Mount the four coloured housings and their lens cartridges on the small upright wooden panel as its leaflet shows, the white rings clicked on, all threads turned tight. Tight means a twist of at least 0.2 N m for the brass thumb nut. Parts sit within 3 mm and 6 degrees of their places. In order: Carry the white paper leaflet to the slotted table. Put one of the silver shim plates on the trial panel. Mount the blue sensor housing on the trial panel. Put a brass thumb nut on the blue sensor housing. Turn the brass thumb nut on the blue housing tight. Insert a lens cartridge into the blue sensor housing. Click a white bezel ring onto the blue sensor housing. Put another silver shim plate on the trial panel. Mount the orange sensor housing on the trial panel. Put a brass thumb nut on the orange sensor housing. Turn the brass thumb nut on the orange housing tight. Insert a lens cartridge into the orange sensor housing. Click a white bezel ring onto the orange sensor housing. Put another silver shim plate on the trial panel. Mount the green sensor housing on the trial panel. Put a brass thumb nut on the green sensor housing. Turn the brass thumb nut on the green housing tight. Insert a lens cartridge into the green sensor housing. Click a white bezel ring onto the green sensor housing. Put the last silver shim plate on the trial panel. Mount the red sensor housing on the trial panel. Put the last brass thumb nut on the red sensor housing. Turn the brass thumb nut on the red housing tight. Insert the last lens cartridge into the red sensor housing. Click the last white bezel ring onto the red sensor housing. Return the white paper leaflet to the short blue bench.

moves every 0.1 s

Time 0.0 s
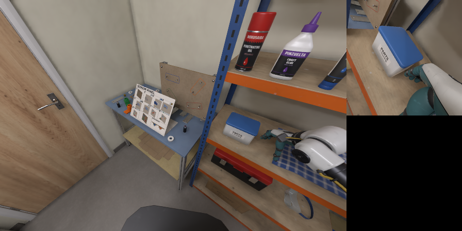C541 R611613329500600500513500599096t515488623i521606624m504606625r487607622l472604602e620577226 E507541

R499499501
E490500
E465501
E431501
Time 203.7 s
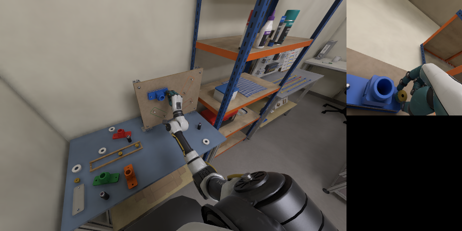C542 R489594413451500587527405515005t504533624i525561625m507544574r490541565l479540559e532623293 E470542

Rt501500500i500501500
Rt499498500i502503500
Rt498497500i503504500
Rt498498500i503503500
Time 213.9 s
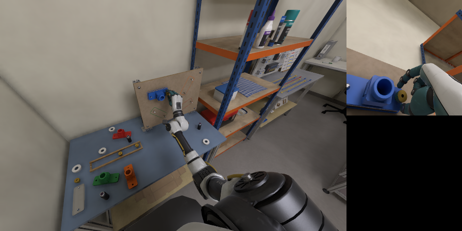C542 R489594413451500587527405515009t500530625i530565625m507545570r490542562l478541556e532623293 E470542

Rt502511499i500489498
Rt511515498i494486496
Rt513516498i492485495
Rt514510499i494490497
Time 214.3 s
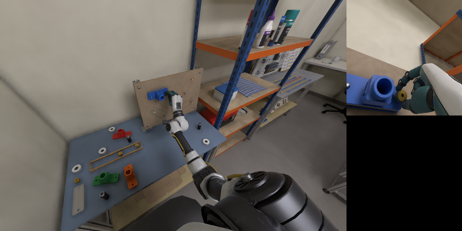C542 R489594413451500587527405515000t502536625i527558625m507545570r490542562l478541556e532623293 E470542

hold
Rt515511497i495490495
Rt514513496i494489495
Rt514514495
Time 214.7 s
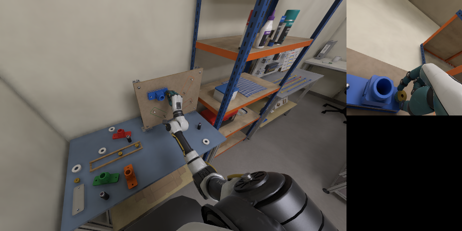C542 R489594413451500587527405515006t507532625i523561625m507545570r490542562l478541556e532623293 E470542

Rt513516495i494488495
Rt513517494
Rt512518494i497486495
hold
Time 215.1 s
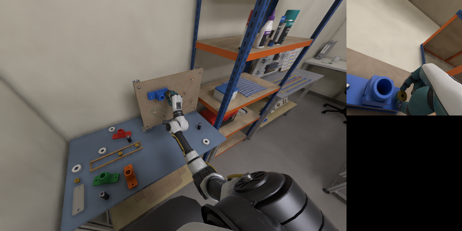C542 R489594413451500587527405515009t513530625i517563625m507545570r490542562l478541556e532623293 E470542

Rt504499499i497503500
Rt504496499i498506500
Rt502496500
Rt496498500i505503500
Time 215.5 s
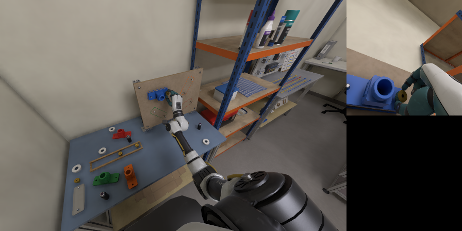C542 R489594413451500587527405515015t516526624i515569625m507545570r490542562l478541556e532623293 E470542

Rt488501500i511499500
Rt484506500i514495500
Rt488508500i511493500
Rt497510500i503491499
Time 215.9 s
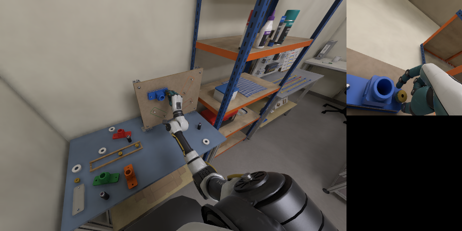C542 R489594413451500587527405515007t499532625i530563625m507545570r490542562l478541556e532623293 E470542

R499498499t507514499i496487497
Rt512516498i492484495
Rt514511499i494489497
Rt514510498
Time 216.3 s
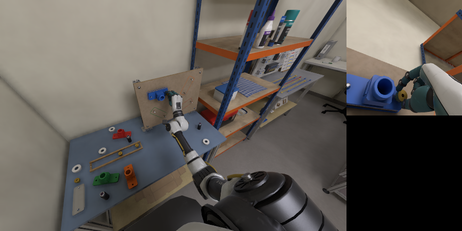C542 R489594413451500587527405515001t502535625i527558625m507545570r490542562l478541556e532623293 E470542

Ri495490496
Rt514512497i494490495
Rt515514496i494490495
Rt515515495i494489495
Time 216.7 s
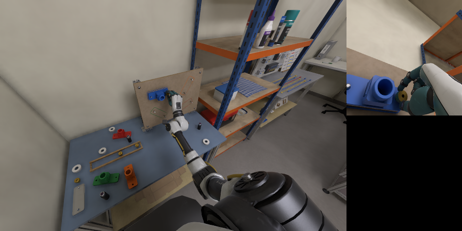C542 R489594413451500587527405515005t506532625i523560625m507545570r490542562l478541556e532623293 E470542

Rt515516494i495488495
Rt514517494i496487495
hold
R501499499500500500500t506517495i499488496
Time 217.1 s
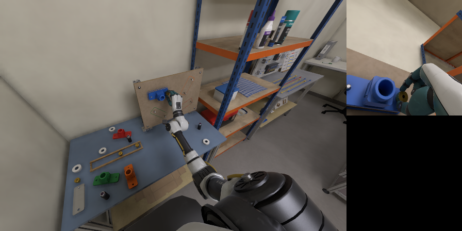C542 R489593413451499587527405515009t512530625i518562625m507545570r490542562l478541556e532623293 E470542

Rt505509497i498496498
Rt505499499i497506500
Rt505496500i497508500
hold
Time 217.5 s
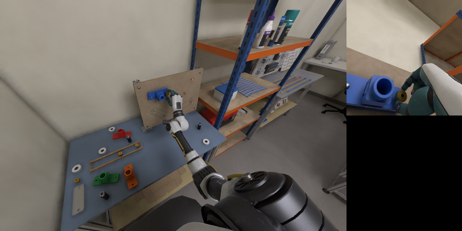C542 R489594413451500587527405515015t516527624i515569625m507545570r490542562l478541556e532623293 E470542

hold
Rt499499500i500501500
Ri501500500
Rt499500500i500499500
Rt499499500i500499500m499499503r500500502l500499502
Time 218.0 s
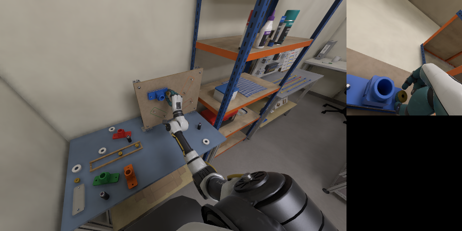C542 R489594413451500587527405515017t516526625i515570625m507545570r490542562l478541556e532623293 E470542

Rm499499504l501498503
R500498499t499497500i500501501
Rt500498500i500501500r500499501
R500498499501500499500l500500501
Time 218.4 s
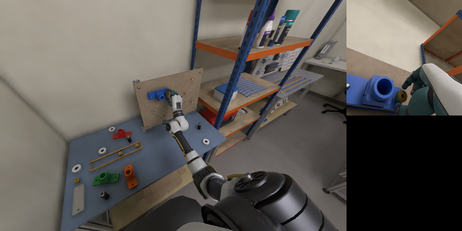C542 R489594413451500587527405515019t515523625i515571626m506543574r490542565l479539559e532623293 E470542

R500498499503500495500
R500498499506500489500r500499501
R499498499508500485500
R499498499509500484500
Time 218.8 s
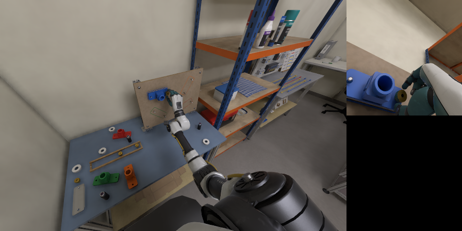C542 R489594413451500587515402509019t515523625i515571625m506544574r490541566l478539560e533622295 E470542

R499498499509500484500
R499498499510500484500
R499499500509499485500
R499499500509499485500
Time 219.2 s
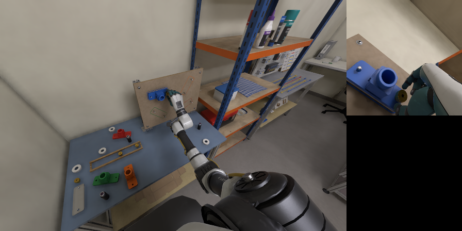C542 R489594414451500587494400496019t515523625i515571625m506544574r490540566l478539560e535620298 E470542

R499498499509499484500
R500498499509500484500
R500498499509500484500
R500498499509500485500
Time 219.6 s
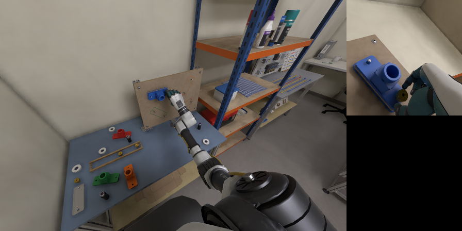C542 R489594414451500587473405485019t515523625i515571625m506544574r490540566l478539560e538618301 E470542

R499497499506499490500
hold
R499498499501500499500
hold
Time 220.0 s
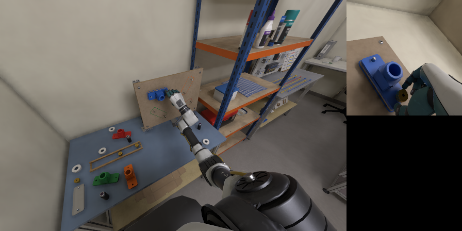C542 R489594414450500587465409480019t515523625i515571625m506544574r490540566l478539560e539617302 E470542

R500498498
hold
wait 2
Rt500505500i500496500
hold
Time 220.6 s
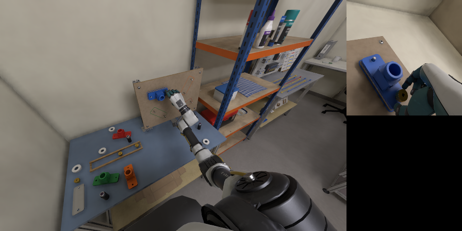C542 R489594414450500587464409479018t515524625i515570625m506544574r490540566l478539560e539617302 E470542

Rt500505500i500496500
Rt500505500i500496500
Rt500504500i500496500
Rt500499500i500496500
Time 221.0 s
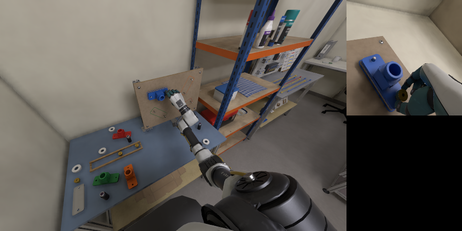C542 R489594414450500587464409479011t515528625i515566626m506544574r490540566l478539560e539617302 E470542

Rt500506498i500494499
Rt502521493i503481494m500500498r500500498l501500498
Rt504534485i506470486m500500497r500500497
Rt504536483i506466483m500500497r500500497l501500497
Rt504536483i507466483m500500497r500500497
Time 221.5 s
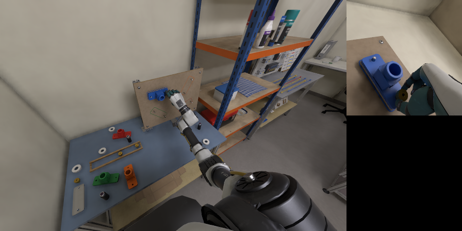C542 R489594414450500587464409479007t516531624i515564625m506544571r490540563l479539557e539617302 E470542

Rm500500497r500500497l501500497
Rm500500497r500500497
Rm500500497r500500497l500500498
Rm500500497r500501497l500500498
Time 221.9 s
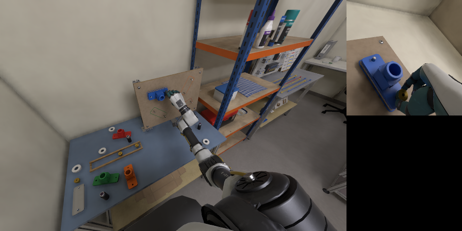C542 R489594414450500587464409479007t516531624i515564625m506544567r490540559l479539554e539617302 E470542

hold
R499498498500500501500m500500497r500501498l500501498
R499498498499500502500
R499498498498500504500
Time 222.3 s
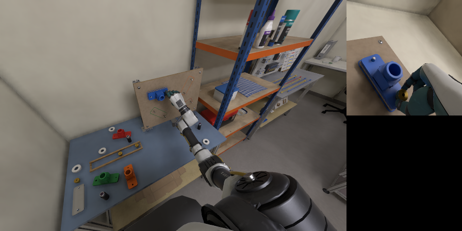C542 R489594414450500587466408480007t515531624i515564625m506544564r490541557l479540552e539617302 E470542

R500498498497500504500m500501498r500501499l500501499
R500498498497500504500
R500497498497500504500
R500498498498500505500r499501499l500501499
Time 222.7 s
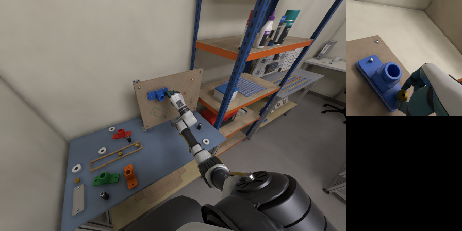C542 R489594414450500587472405484008t514531624i515564625m506545562r490542556l478541551e538618301 E470542

R500498498498500505500
R500498498498500505500
R500497498497500504500
R500497499497500504500
